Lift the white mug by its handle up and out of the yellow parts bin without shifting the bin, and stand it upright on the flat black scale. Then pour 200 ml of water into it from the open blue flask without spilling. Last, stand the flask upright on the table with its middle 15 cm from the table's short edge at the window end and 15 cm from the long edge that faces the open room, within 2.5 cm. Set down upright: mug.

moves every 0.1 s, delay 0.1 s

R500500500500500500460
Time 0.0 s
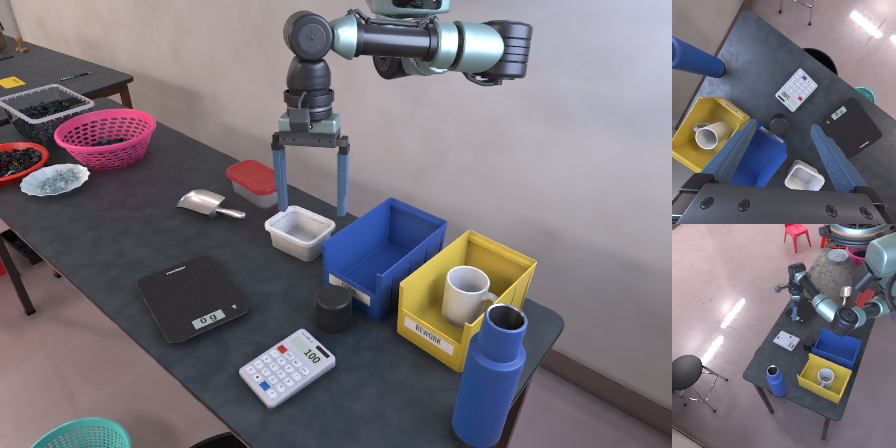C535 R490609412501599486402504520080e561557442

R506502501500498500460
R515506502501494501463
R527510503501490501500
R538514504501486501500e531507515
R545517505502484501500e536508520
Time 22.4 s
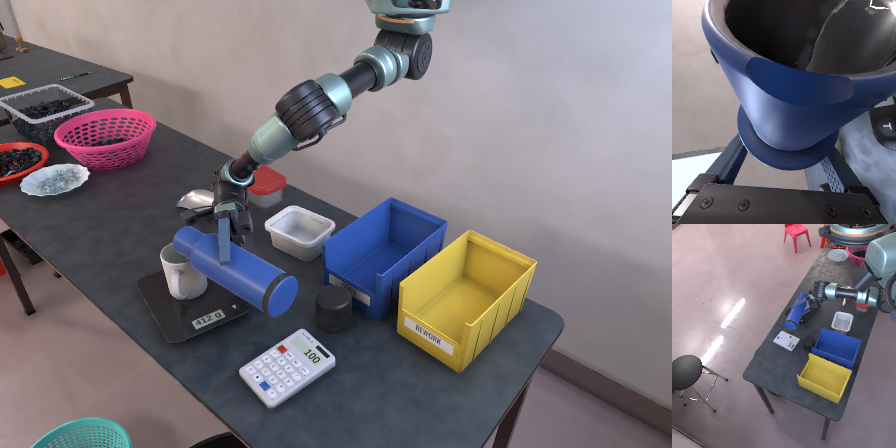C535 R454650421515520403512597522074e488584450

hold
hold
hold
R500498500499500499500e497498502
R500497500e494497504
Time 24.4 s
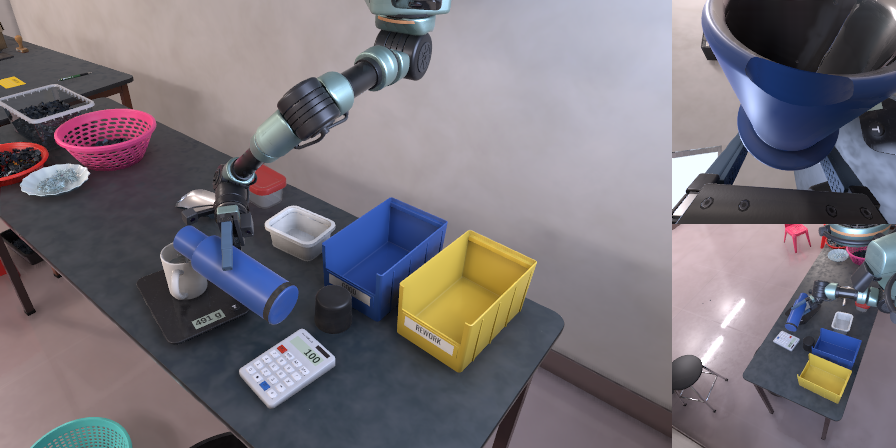C535 R454653421513528405502596529073e489583449

R498509502510500513500
R497500502510500513500
R497490503510500514500
R497483502509500514500
R503482497509498514500
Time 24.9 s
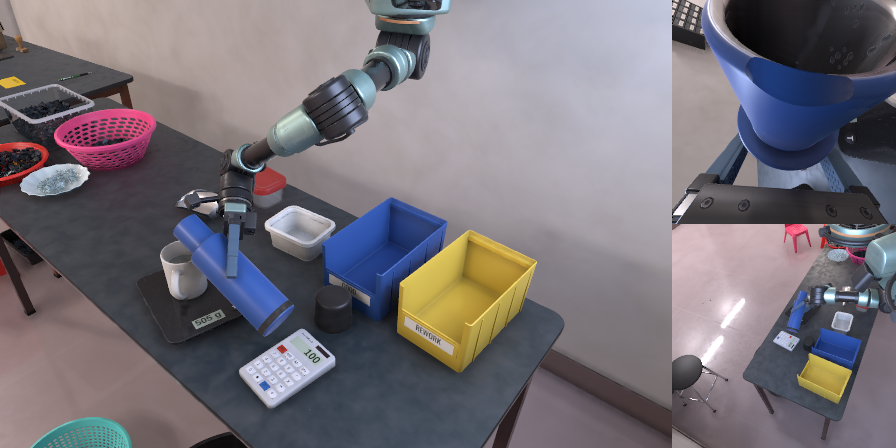C535 R452654422502549413477585548073e499579442

R510483491508497514500
R521485482506495514500
R529488474505493514500
R534489470505491514500
R536489469505491514500e555486499
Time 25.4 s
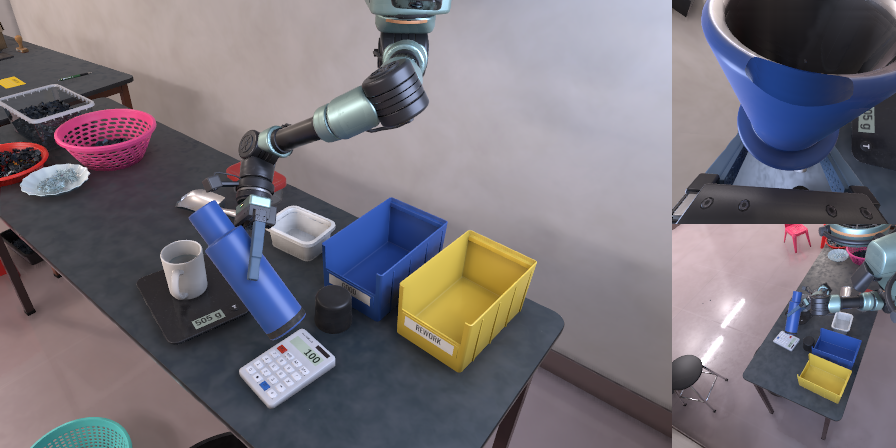C535 R462647412494561421450567555073e522570435

R537491468505491514500e557488503
R537493468504491514500e555492507
R537495468504491513500e551495511
R537496468505491513500e550498515
R537497467505491514500e546499517
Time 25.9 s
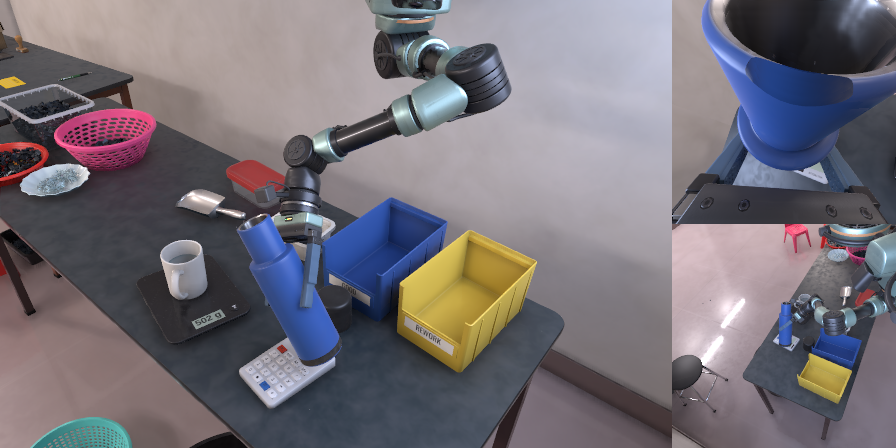C535 R482644395489567426426544551073e553566438

R536499468504491514500e539502517
R536501469504491514500e534507517
R536503469505491514500e530507517
R537504468505491514500
R534505469504491513500
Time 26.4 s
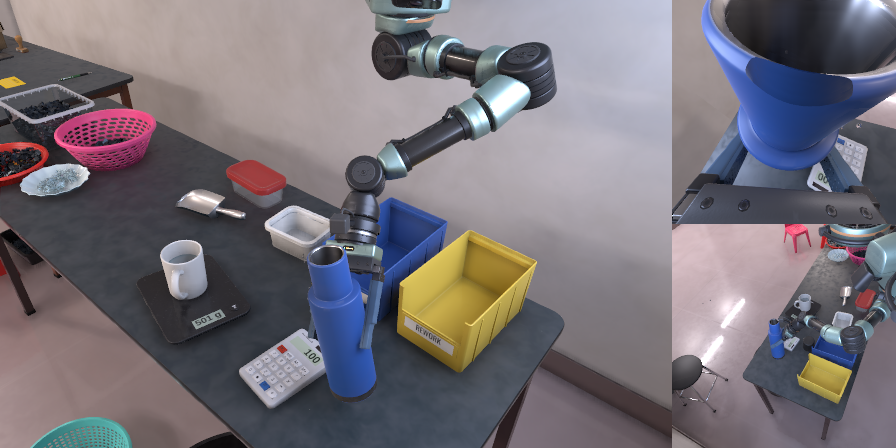C535 R502645376482570431409516540073e575568447

R527513476503493510500
R518520485503495507500
R509522493
R502518499
R499512501
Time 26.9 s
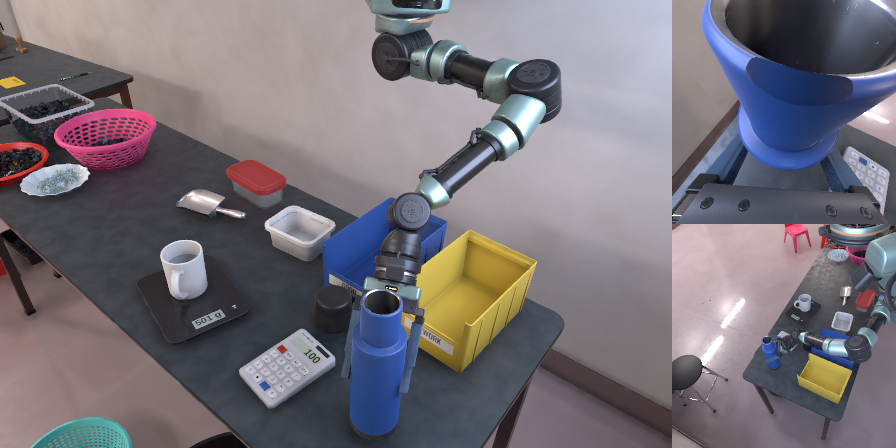C535 R513654366479571433405501531073e581576451

R500508501500500501510
R501504501
R500501501
hold
hold
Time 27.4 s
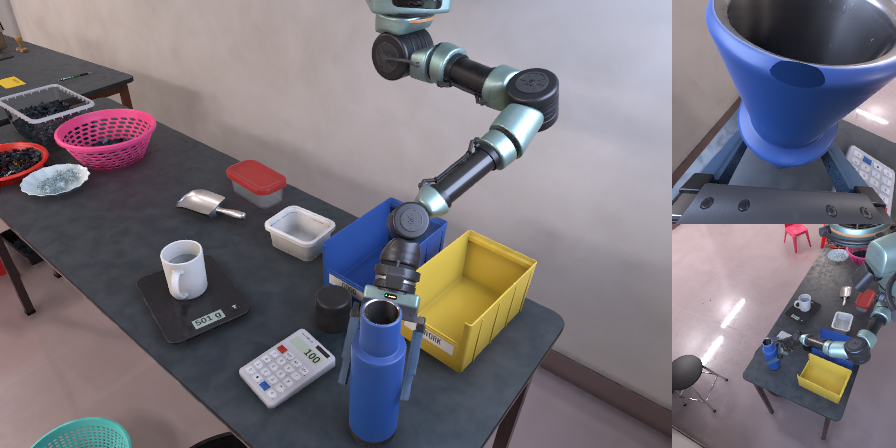C535 R513657367478570432405500531080e581579451

hold
hold
R502494506
R504487513
R506480518
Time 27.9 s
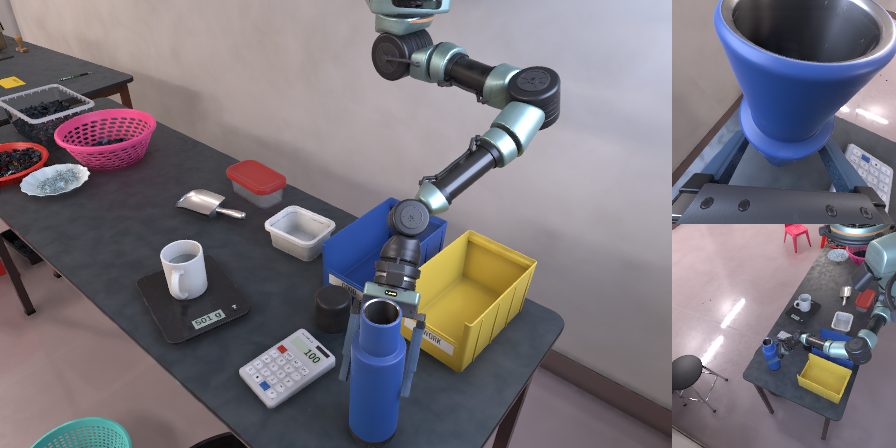C535 R513656368478570433405500531080e581579451

R507477521
R507476523
R508475524
R508473526
R508473526
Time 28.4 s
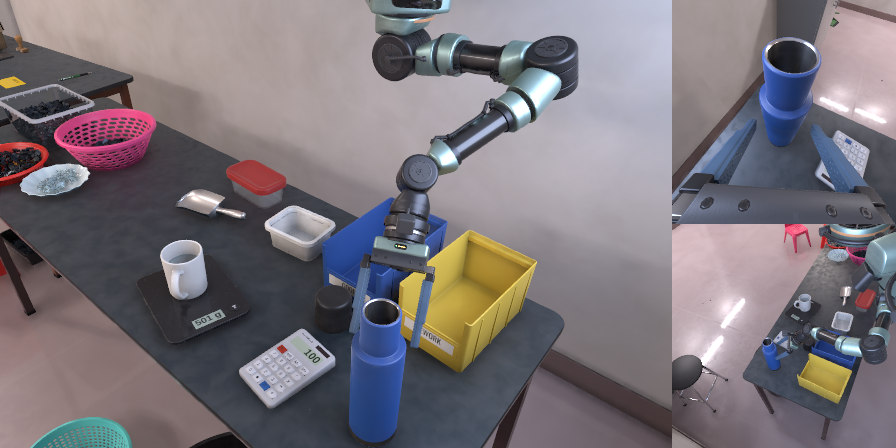C535 R517642381478570432405500531080e589569459

R507477522
R505484515
R502492508
hold
hold
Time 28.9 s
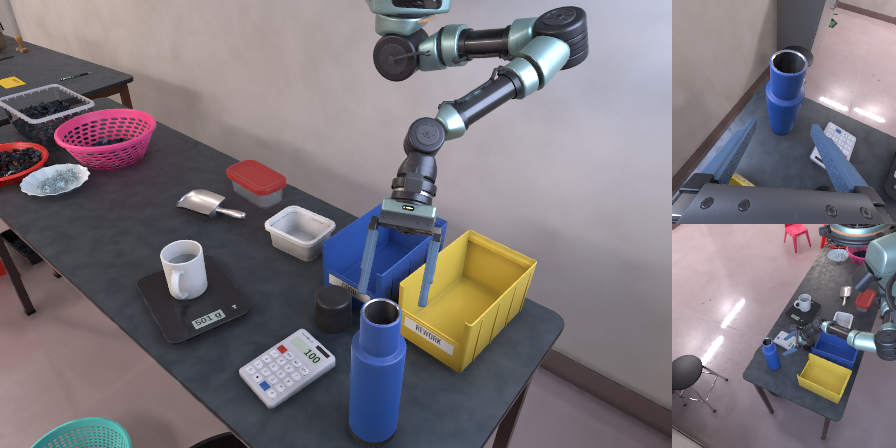C535 R520634390478571433405500531080e594559468

hold
hold
hold
hold
hold
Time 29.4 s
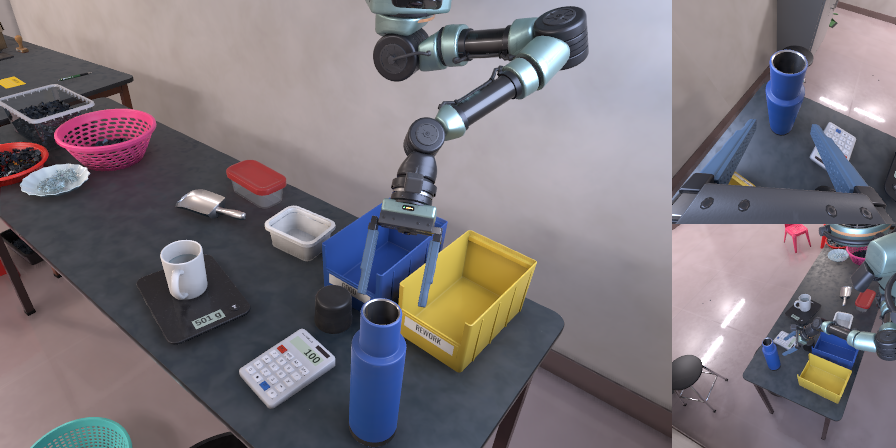C535 R520634389478571433405500531080e594559468

hold
hold
hold
hold
hold
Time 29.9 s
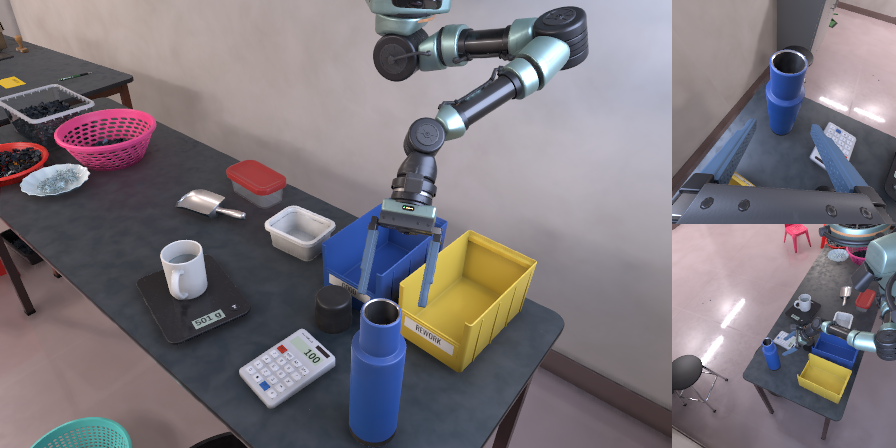C535 R520634389478571433405500531080e594559468

hold
hold
hold
hold
hold
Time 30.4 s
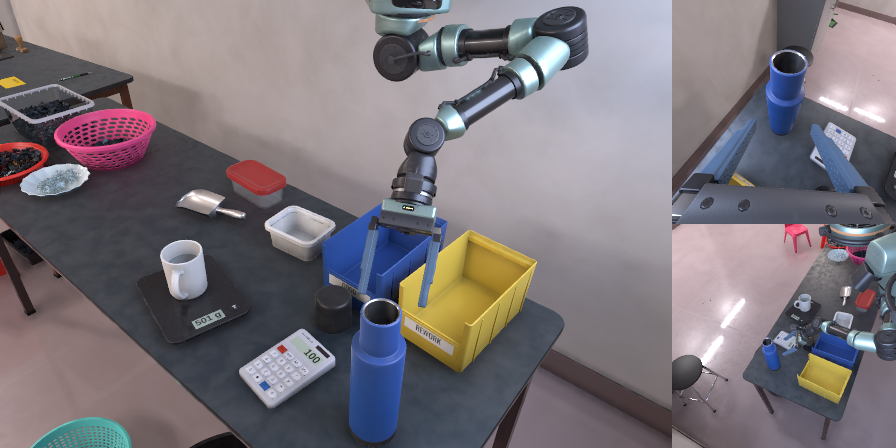C535 R520634389478571433405500531080e594559468

done
